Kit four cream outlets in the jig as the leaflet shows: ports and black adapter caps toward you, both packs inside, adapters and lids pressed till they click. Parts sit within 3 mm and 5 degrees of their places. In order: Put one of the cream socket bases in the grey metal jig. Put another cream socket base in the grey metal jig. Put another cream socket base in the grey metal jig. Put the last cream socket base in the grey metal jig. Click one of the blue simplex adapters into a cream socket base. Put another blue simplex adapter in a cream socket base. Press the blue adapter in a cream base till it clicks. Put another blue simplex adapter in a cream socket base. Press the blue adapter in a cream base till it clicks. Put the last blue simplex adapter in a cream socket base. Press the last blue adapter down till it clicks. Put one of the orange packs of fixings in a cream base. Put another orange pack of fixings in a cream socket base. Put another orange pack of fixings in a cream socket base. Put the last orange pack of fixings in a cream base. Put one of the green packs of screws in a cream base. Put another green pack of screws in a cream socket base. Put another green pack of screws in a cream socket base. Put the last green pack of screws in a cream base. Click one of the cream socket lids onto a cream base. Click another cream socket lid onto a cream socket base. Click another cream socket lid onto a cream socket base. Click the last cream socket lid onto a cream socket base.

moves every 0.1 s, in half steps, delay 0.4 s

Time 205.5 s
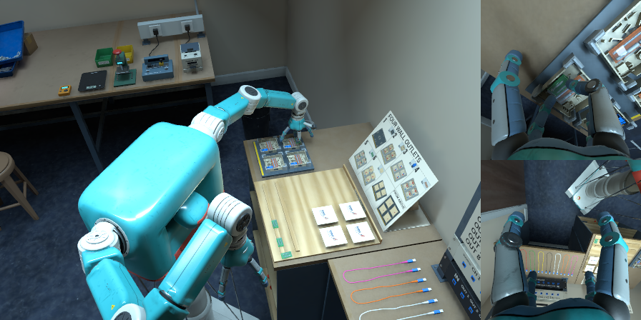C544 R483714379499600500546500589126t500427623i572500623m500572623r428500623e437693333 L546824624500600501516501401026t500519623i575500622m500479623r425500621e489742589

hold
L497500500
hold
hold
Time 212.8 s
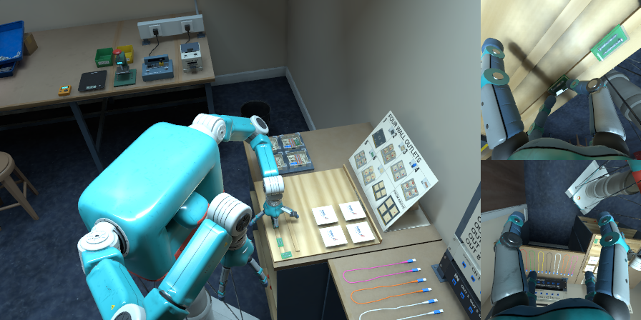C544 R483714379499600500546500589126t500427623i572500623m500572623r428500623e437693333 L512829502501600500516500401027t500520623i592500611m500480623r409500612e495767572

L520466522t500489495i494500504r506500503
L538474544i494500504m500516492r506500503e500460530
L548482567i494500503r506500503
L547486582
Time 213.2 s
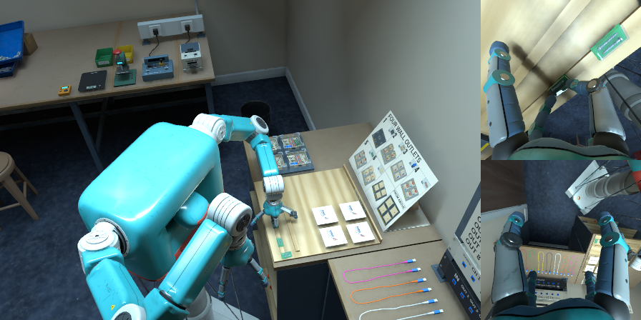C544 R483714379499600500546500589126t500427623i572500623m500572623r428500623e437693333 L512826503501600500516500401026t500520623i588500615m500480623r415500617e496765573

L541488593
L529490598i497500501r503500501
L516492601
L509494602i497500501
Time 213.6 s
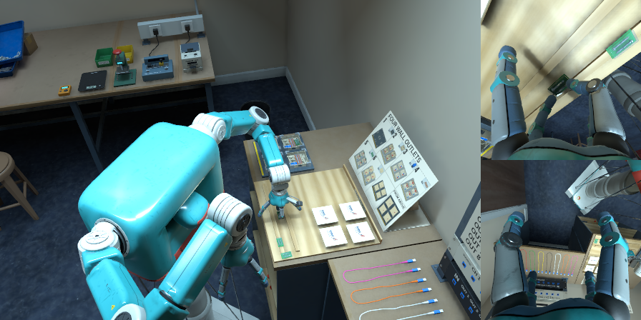C544 R483714379499600500546500589126t500427623i572500623m500572623r428500623e437693333 L521822514501600500516500401026t500520623i580500620m500480623r422500620e494753582

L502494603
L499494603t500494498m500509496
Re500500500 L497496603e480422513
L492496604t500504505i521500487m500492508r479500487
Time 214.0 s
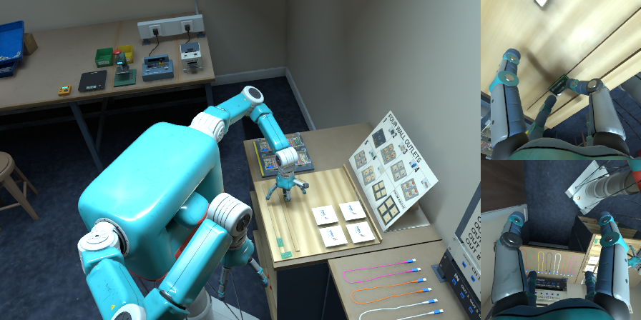C544 R483714379499600500546500589126t500427623i572500623m500572623r428500623e437693333 L526820535501600500516500401024t500519622i577500621m500482622r425500621e489734591

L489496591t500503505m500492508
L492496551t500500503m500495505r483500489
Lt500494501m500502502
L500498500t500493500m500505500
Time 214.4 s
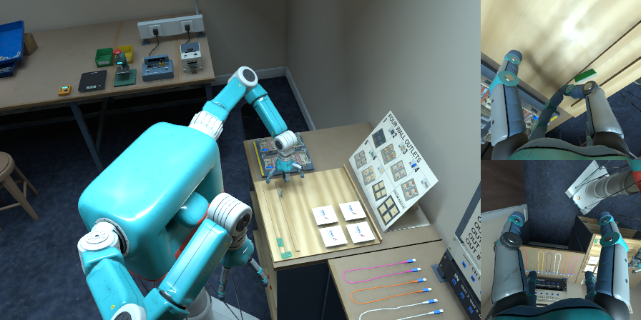C544 R483714379499600500546500589126t500427623i572500623m500572623r428500623e437693333 L526819557501600500515500401000t500509619i576500621m500496616r425500621e485716594

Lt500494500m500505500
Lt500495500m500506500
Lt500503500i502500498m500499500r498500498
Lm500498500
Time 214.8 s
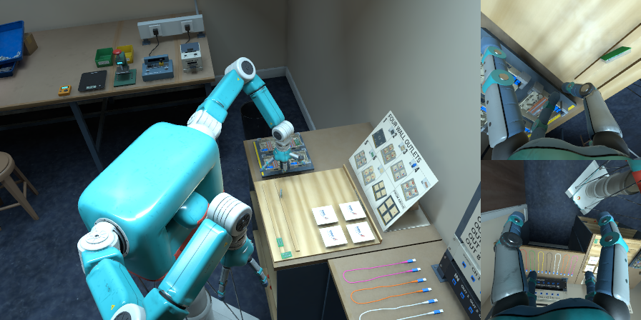C544 R483714379499600500546500589126t500427623i572500623m500572623r428500623e437693333 L526819567501600500515500401005t500509623i596500609m500490623r404500609e484712594

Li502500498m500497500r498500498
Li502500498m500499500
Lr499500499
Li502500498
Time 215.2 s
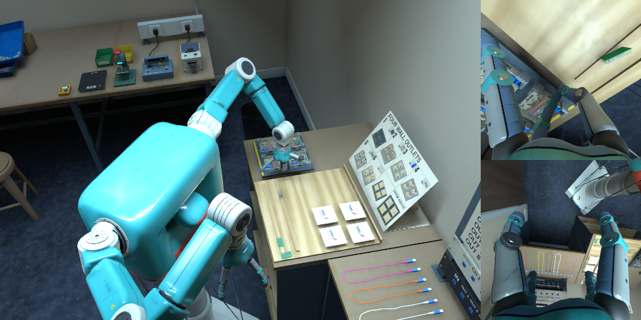C544 R483714379499600500546500589126t500427623i572500623m500572623r428500623e437693333 L525819567501600500515500401000t500506624i597500608m500493624r403500608e484712594

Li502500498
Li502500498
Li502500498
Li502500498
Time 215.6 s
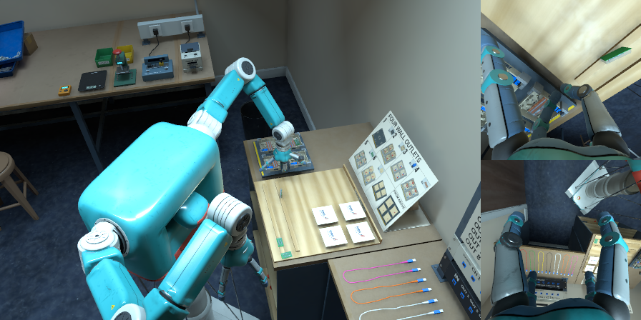C544 R483714379499600500546500589126t500427623i572500623m500572623r428500623e437693333 L525819567501600500515500401004t500508623i597500607m500491624r402500606e484712594

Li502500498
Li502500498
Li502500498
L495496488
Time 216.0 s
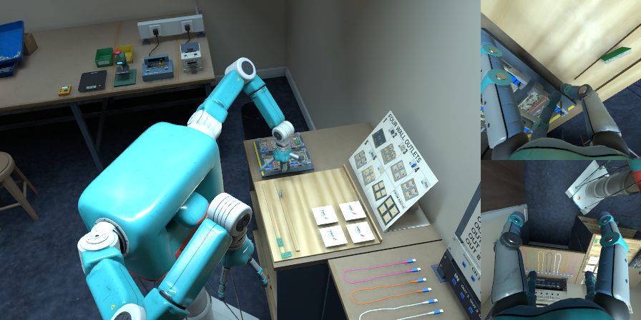C544 R483714379499600500546500589126t500427623i572500623m500572623r428500623e437693333 L525819567501600500515500401004t500508623i599500606m500491624r401500606e484712594

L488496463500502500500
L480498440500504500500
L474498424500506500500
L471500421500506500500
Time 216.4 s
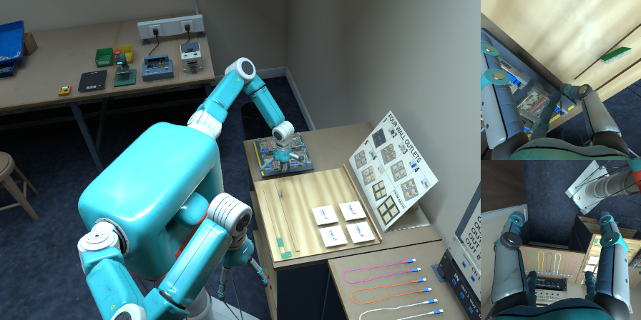C544 R483714379499600500546500589126t500427623i572500623m500572623r428500623e437693333 L525819567501600500515500401004t500508623i601500604m500491624r401500606e484712594

L474504427500506500500
L480510442
L486518461500504500500
L491516478
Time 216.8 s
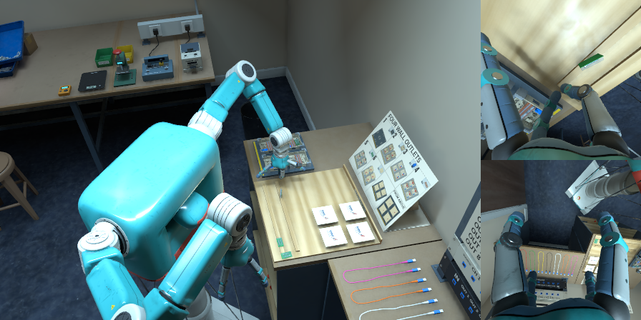C544 R483714379499600500546500589126t500427623i572500623m500572623r428500623e437693333 L521819552501600500512500401004t500508623i602500603m500491624r401500606e485720594

L496506490
hold
hold
hold
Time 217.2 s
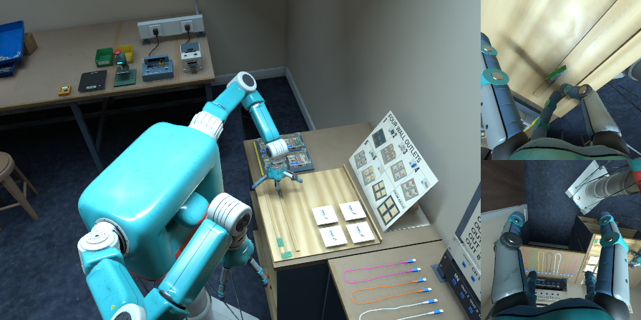C544 R483714379499600500546500589126t500427623i572500623m500572623r428500623e437693333 L517822541501600501509501400004t500508623i602500603m500491624r401500606e484731594

L500510503
L498522504
L499520501499500501500
L500510500
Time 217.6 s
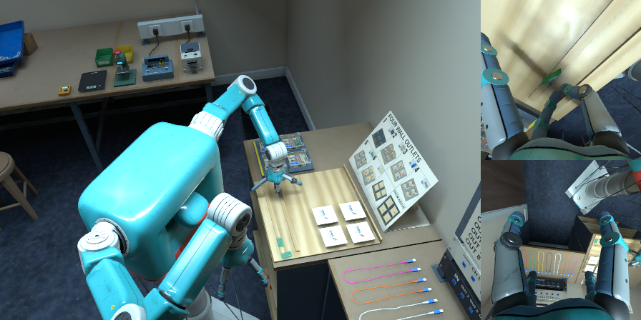C544 R483714379499600500546500589126t500427623i572500623m500572623r428500623e437693333 L517823541501600501509501400004t500508623i602500603m500491624r401500606e484732594

L503502500
L507500502
L510498502
L508498500
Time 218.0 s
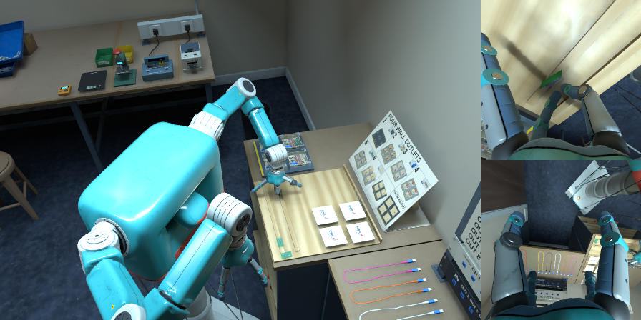C544 R483714379499600500546500589126t500427623i572500623m500572623r428500623e437693333 L517827541500600500509500400004t500508623i602500603m500491624r401500606e484736593

L508498500
L507498502
L510496502
L508498500
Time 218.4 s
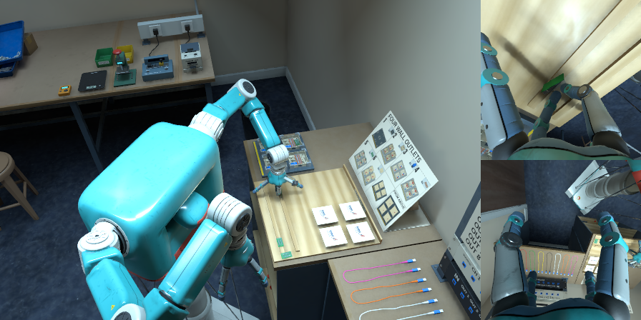C544 R483714379499600500546500589126t500427623i572500623m500572623r428500623e437693333 L518827541500600500509500400004t500508623i602500603m500491624r401500606e484736593

L499500499
L487504498
L486508499
L490510501
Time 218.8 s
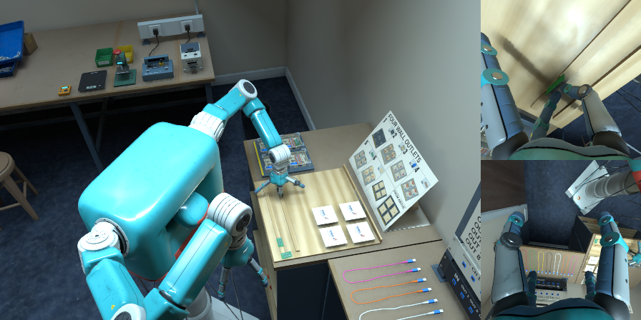C544 R483714379499600500546500589126t500427623i572500623m500572623r428500623e437693333 L520827541500600500509500400004t500508623i602500603m500491624r401500606e485736592

L500506500
L508502500
L513498502
L514498503
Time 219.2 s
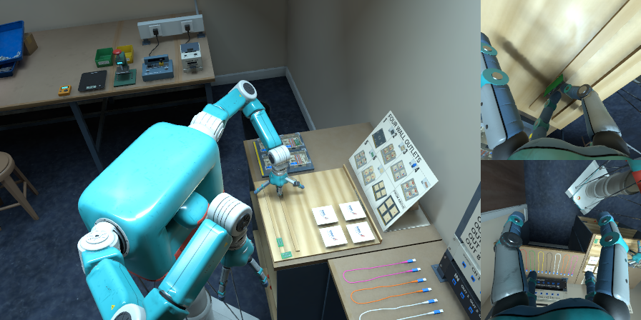C544 R483714379499600500546500589126t500427623i572500623m500572623r428500623e437693333 L519828541500600500509500400004t500508623i602500603m500491624r401500606e484738592

L514498503
L511496503
L507484502
L503472500
